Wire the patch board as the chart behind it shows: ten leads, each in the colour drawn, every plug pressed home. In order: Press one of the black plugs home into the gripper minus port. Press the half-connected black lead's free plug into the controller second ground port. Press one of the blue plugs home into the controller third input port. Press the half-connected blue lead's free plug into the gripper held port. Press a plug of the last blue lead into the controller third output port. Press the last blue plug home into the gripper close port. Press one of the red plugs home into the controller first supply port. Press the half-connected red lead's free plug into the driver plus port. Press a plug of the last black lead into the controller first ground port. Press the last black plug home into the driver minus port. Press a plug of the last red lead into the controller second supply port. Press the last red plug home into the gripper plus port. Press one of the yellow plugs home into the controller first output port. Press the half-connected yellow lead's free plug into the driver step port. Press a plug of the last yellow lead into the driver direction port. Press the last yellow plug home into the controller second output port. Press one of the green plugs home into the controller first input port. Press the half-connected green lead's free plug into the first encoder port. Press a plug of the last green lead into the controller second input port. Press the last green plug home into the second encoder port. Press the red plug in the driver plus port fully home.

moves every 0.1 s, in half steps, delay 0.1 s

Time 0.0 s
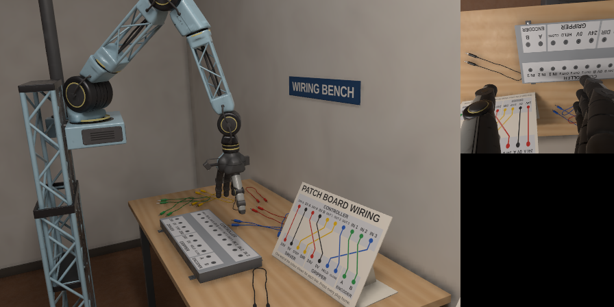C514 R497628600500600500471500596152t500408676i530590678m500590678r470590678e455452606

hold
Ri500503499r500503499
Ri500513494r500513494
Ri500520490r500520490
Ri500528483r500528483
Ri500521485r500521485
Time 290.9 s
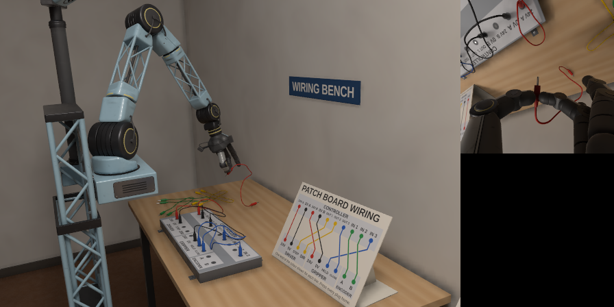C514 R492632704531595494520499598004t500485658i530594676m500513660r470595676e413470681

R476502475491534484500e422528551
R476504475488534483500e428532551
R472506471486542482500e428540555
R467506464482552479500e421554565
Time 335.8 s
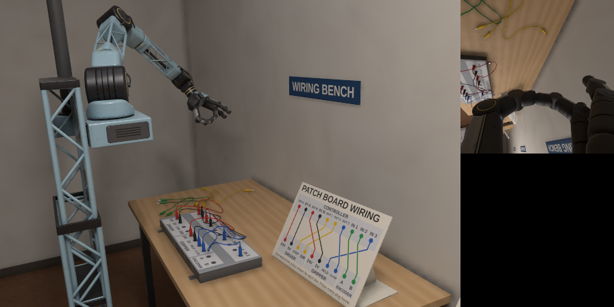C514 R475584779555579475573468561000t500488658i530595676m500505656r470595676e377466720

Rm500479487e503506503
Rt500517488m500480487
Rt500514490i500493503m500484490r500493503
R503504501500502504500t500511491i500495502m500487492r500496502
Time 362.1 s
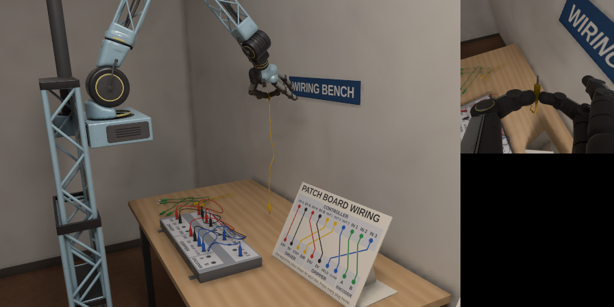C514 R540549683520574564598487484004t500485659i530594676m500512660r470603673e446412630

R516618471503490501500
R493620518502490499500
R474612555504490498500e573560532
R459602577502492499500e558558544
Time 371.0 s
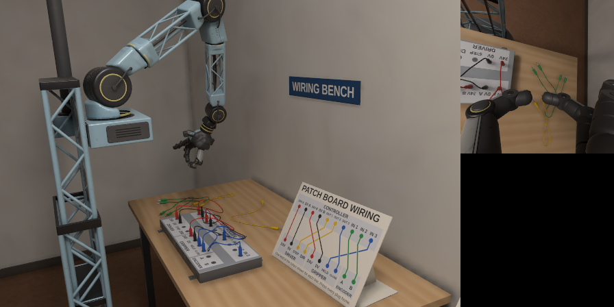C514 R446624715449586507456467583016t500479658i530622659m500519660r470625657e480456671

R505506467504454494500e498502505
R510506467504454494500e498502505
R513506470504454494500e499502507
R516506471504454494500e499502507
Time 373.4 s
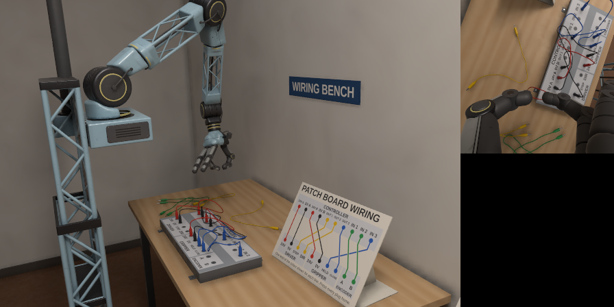C514 R486628701515594470425491434016t500479658i530622659m500519660r470625657e481459673

R528496519500476491500e499500503
R527496517500478491500e499500503
R524496516501480493500e499500503
R522496516501480493500e499500503
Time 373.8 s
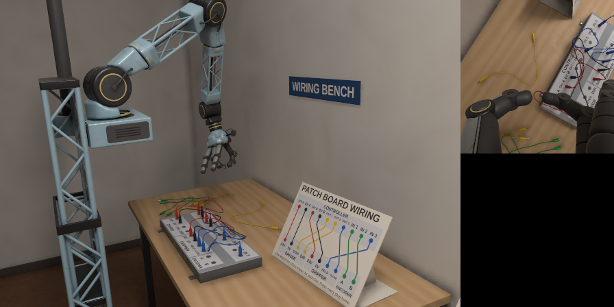C514 R492627705525593473437495422016t500479658i530622659m500519660r470625657e481460673

R521494517501482493500e498500501
R518494516501484493500e498500501
R515496515502486495500e498500501
R514496511502488495500e499500503
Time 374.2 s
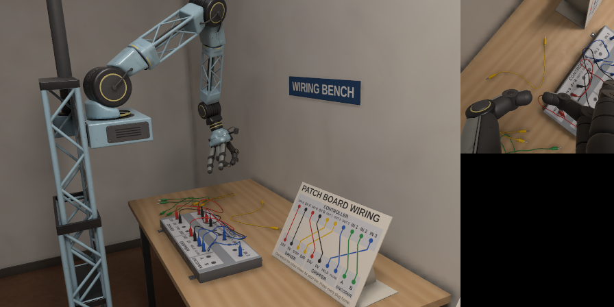C514 R497626709533592478448498415016t500479658i530622659m500519660r470625657e481460673

R511496510500490496500e499500503
R508496509500492496500e499500503
R508498508501494497500
R505498507501496497500
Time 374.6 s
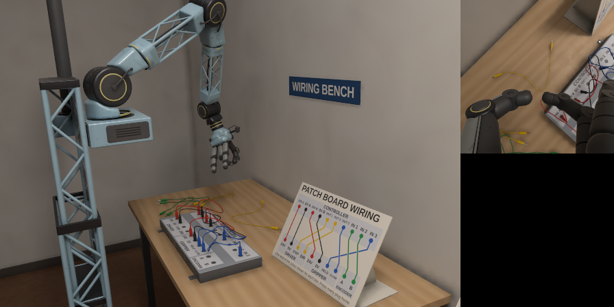C514 R499625711537591481454500411016t500479658i530622659m500519660r470625657e481460674

R503498503499496498500
hold
R502500499
hold
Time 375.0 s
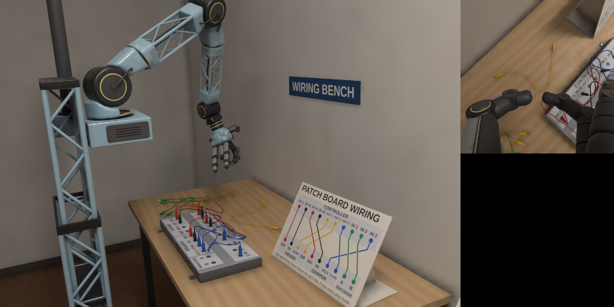C514 R500625712538591481456500410016t500479658i530622659m500519660r470625657e480460674

hold
hold
R507514491499500498500
R519530479497500497500
R535552461492500492500
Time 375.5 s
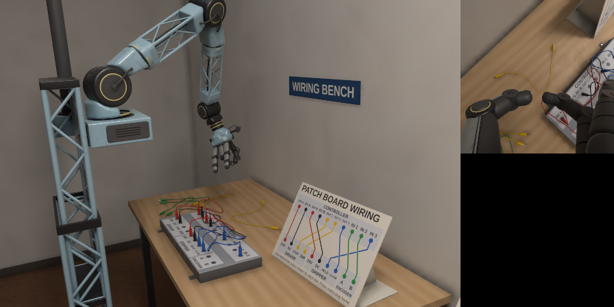C514 R500626711538590481456500410016t500479658i530622659m500519660r470625657e481461674

R549564446491500489500e523558518
R557572431487498486500e529568518
R567570423485498485500e529570516
R574560415484498483500e524568516
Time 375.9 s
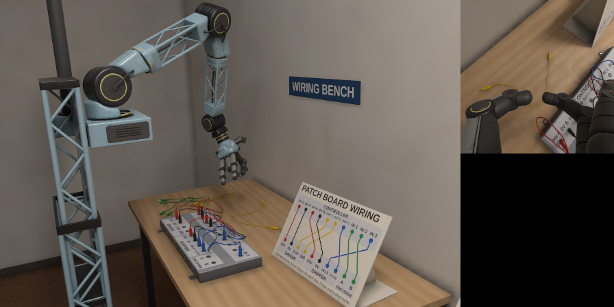C514 R512641698545585473456495410016t500479658i530622659m500519660r470625657e487476679

R577548410483498481500e520562511
R579536407482498479500e518556507
R580534409480498480500e518560507
R568556425484498483500e522578510
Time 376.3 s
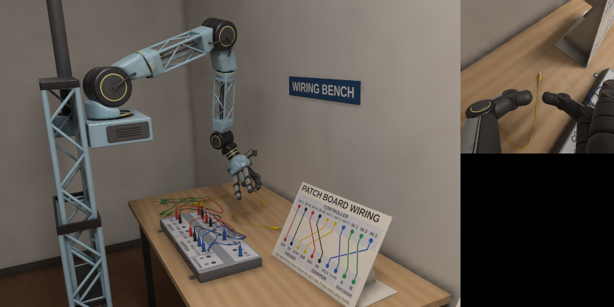C514 R526650682554576465456490411016t500479658i530622659m500519660r470625657e490485680

R546584445491498489500e523600512
R525600467495498493500e517610514
R511600484e513604510
R504586494e508588508
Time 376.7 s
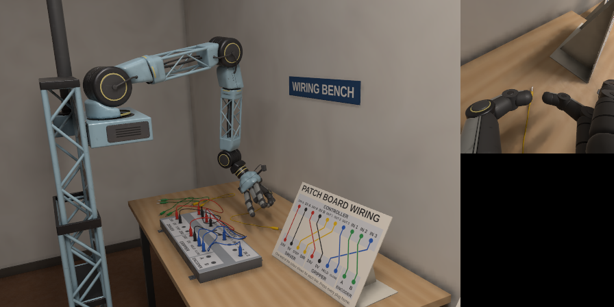C514 R537665669561569460456486411016t500479658i530622659m500519660r470625657e495504681

R501568497499500498500e504570505
R500544500e499546507
R497528499e498528505
R498512501e500508500
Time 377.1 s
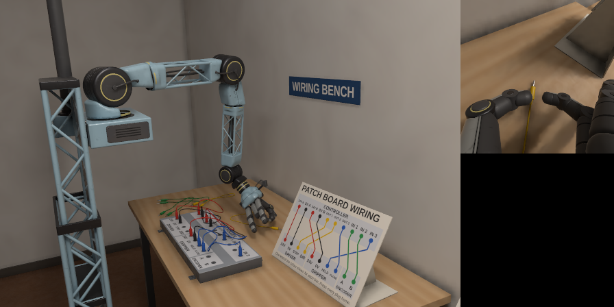C514 R538680669561567459456486411016t500479658i530622659m500519660r470625657e496520683

hold
hold
hold
hold
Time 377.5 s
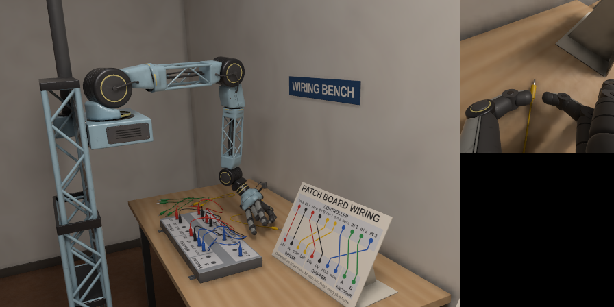C514 R537681669561568459456486411016t500479658i530622659m500519660r470625657e496521683

hold
R504500500500504500500
R509502500500508500500
R512504502500508500500
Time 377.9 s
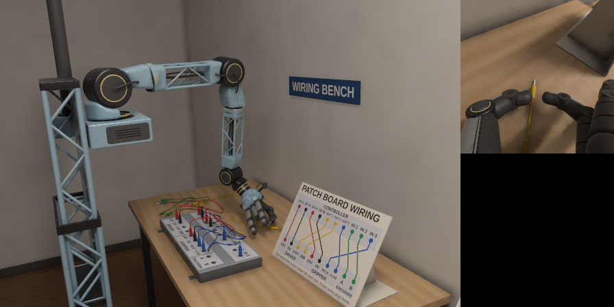C514 R538681669561568458454486412016t500479658i530622659m500519660r470625657e496521683

R512504502500508500500
R507506501500506500500
R504508500
R502512499
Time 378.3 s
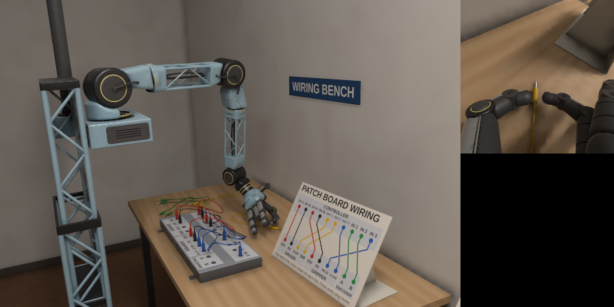C514 R540683669558568455450486415016t500479658i530622659m500519660r470625657e497523682

R501512497
R499510498
R500510500
R501510502
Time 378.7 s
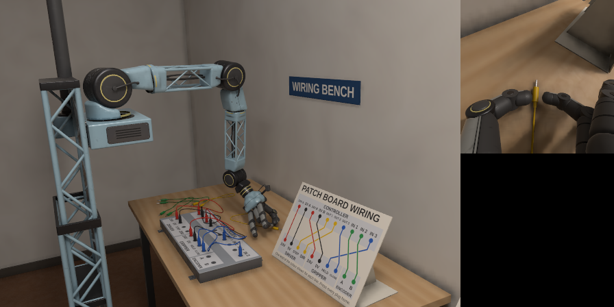C514 R540685669558568455450486415016t500479658i530622659m500519660r470625657e497525682

R500512500
R500512500
R497512499
R500500500
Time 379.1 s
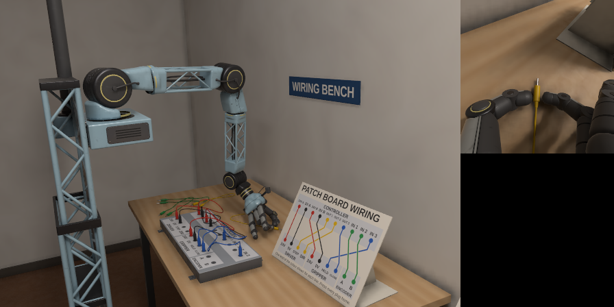C514 R540687669559567455450486415015t500480657i530622659m500519660r470625657e496527683

hold
hold
R497500499
hold
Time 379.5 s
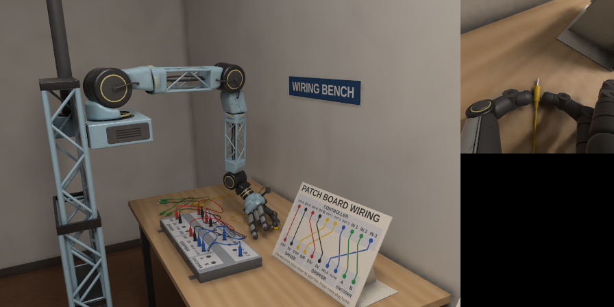C514 R540687669558568455450486414016t500479657i530622659m500519660r470625657e496527683

hold
R500504500m500499500
R500506500t500504500m500496500
Rm500495500
R499506498m500495500
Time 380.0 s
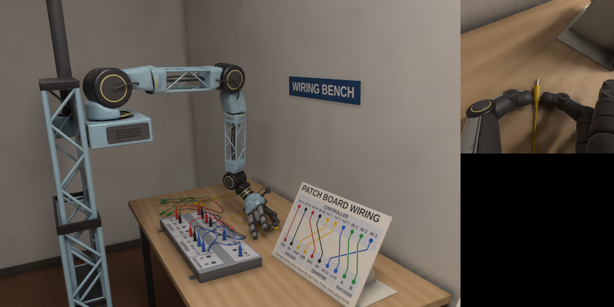C514 R540687669559568455450487414012t500481657i530622659m500517660r470625657e496527683

Rt500503501m500495500
Rt500503501m500495500
Rt500503501m500501500
Rt500500499i500502498m500497498r500500501
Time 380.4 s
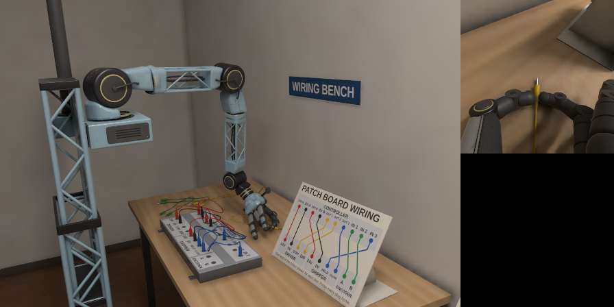C514 R540687669559568455450487414005t500484657i530622659m500512661r470625657e496527683

Rt500504497i500499500m500490494r500495504
Rt500508495i500496504m500483490r500493506
Rt500510495i500493505m500481489r500492506
Ri500493505r500492506
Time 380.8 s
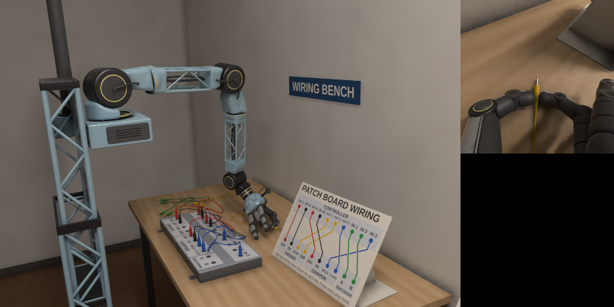C514 R540687669559568455450487414005t500484657i530618663m500512660r470621660e496527683

R499496498t500511494i500492506r500492506
R499486498i500492505r500492506
R500470500i500493505r500492506
R500458500t500510494i500496502m500484490r500492505
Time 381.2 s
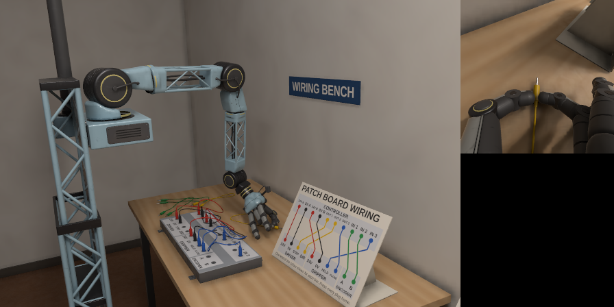C514 R540685668558568455450486414004t500483657i530608670m500511660r470613666e496526683

R501454502t500506497i500496502m500489494r500492505e502456495
R500462500t500505497i500498501m500491495r500492505
R502476499500502500500i500496502r500492505
Ri500496502r500491504
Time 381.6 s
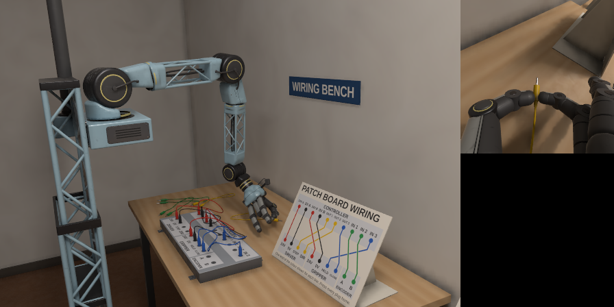C514 R540677669558568455450486414004t500483657i530604672m500511660r470604672e496517682

Rr500493503
Ri500497501r500495502
R500496500t500506497i500497501m500490495
R500476500i500497501m500489494
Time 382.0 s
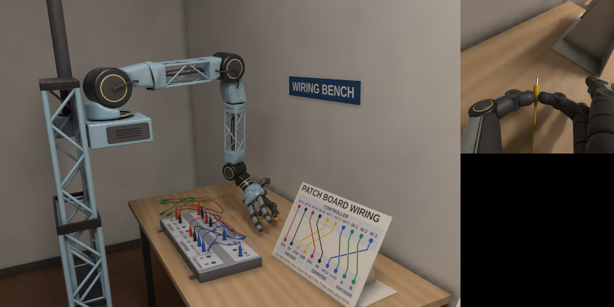C514 R540677669558568455450486415004t500483657i530599675m500511660r470596675e496516682

R500450500t500507497i500496501m500488494
R500414500500502500500t500508496i500497501e496416486
R498386501501506502500e494390476
R497368499502510504500t500509495m500486491e488372468
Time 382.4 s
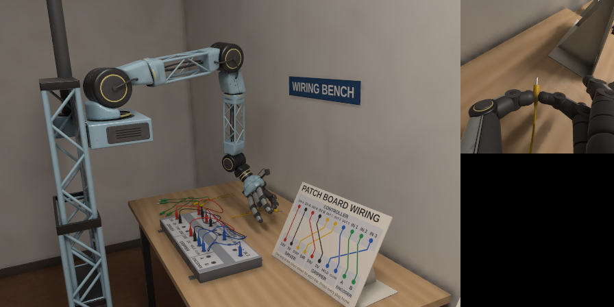C514 R540663669558568455449487415004t500483658i530595676m500511661r470595676e496506681

R495364498502512504500t500511494m500482489e481370462
R491362500502518506500t500513493m500480487e477372453
R490362498505524507500t500514492m500478485e475374443
R484386494514540507500t500515490m500476483e484394433
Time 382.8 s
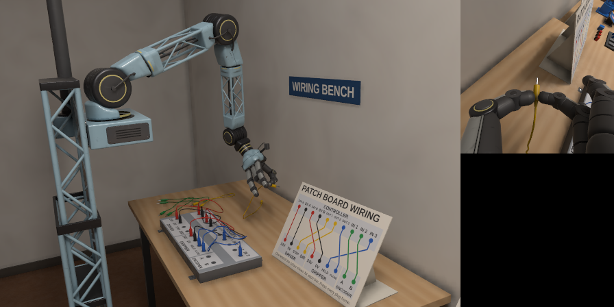C514 R538635668551571451441487420004t500484658i530594676m500511661r470595676e492479673

R474422490525560507500e500424424
R467456488534572503500
R467474488539574494500
R466484486539572485500
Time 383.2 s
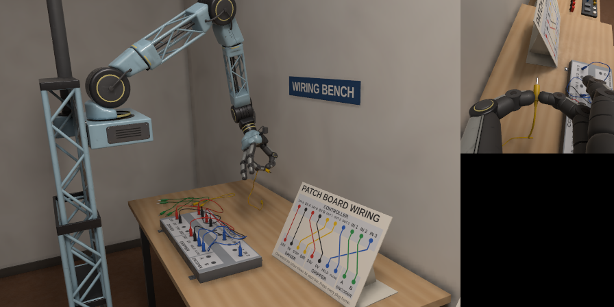C514 R531620666529582450413500450004t500484658i530594676m500511661r470595676e490461659

R464488487537570480500
R464490487534566477500
R465492489530564474500
R465494489525560472500
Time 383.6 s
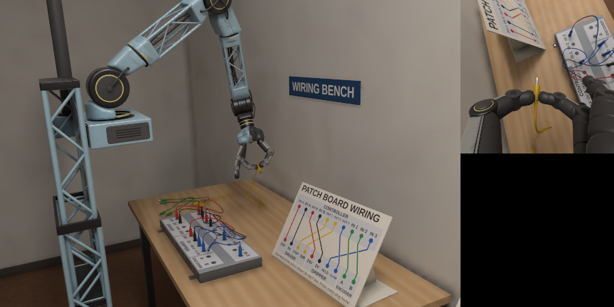C514 R523618664521590462403525506004t500484658i530594676m500512661r470595676e485450652

R466494491519554472500e468476521
R467496490515552474500e468482527
R467496488514554472500e464486537
R465498489511556471500
